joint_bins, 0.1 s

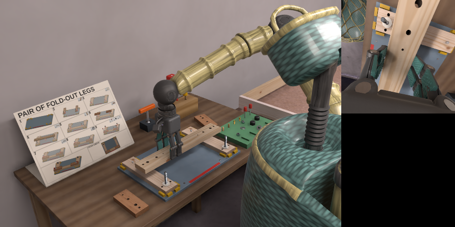R joints 120 20 69 114 113 71 -17, 586 87 120, 0 0 -100, 98 20 0, 58. Torso joints 503. Camera -418 644 862, 77 -44 -46, -52 -85 -5

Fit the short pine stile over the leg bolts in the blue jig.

128 128 128 128 128 128 128 92 128
